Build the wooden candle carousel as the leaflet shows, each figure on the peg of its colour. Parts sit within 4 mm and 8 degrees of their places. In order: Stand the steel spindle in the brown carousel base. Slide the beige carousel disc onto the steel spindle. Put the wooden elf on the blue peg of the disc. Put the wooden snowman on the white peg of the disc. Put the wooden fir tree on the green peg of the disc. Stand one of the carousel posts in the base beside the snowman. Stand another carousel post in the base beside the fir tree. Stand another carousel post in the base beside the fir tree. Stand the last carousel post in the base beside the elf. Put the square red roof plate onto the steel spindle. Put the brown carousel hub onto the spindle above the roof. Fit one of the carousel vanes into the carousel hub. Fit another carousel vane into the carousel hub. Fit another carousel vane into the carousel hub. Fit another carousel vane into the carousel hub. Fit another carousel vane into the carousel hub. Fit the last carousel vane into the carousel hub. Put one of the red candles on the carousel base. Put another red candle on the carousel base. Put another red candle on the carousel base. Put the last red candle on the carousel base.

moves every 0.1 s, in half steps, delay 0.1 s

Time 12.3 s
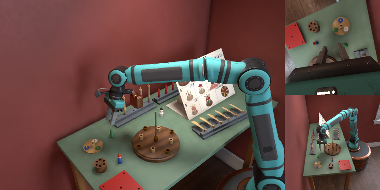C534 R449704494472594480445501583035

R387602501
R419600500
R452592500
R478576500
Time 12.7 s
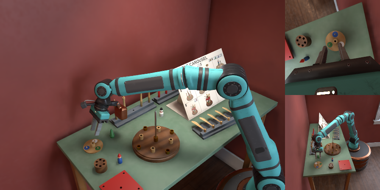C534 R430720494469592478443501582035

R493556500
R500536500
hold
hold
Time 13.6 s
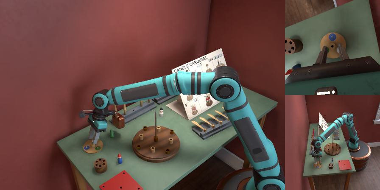C534 R427732494468592478444500583035

R503530499
R503528499
R503520499
hold
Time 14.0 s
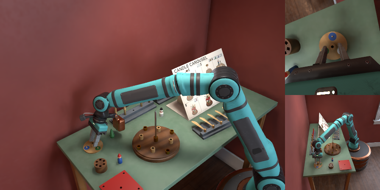C534 R427737494468592478444500583035

hold
hold
R503498499500500500465
hold
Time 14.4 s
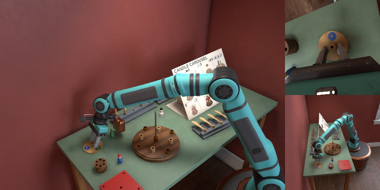C534 R427738494468592478444500583035

hold
hold
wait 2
R502484501
R504468500
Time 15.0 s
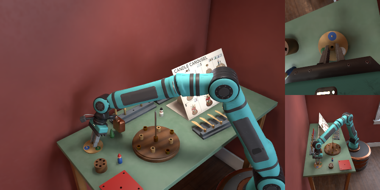C534 R427738494468592478444501583019

R516438501
R532414502
R562392504502498501500
R588382507502494501500
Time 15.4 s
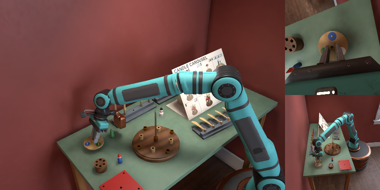C534 R429730494468592478444501583019

R613380509503478499500
R625380509505462496500
R632384509507442493500
R635386509507428493500
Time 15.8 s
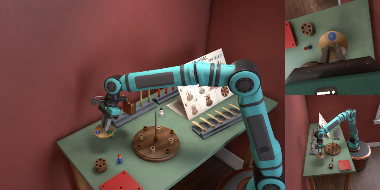C534 R446712495471593476434499575019

R638386508506418494500
R642388506503414495500
R644390505500414496500
R645396504498414496500
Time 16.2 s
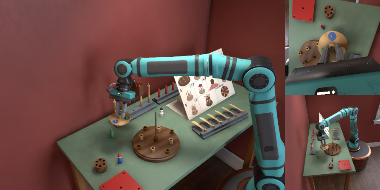C534 R467694497486594470409499541019

R648404500494416498500
R646418499491422499500
R637444494490436501500
R625470488491452499500
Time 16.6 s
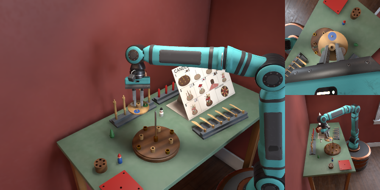C534 R490680497501594465400500498019

R599498488494470498500
R571516489496482500500
R542524494
R521526497
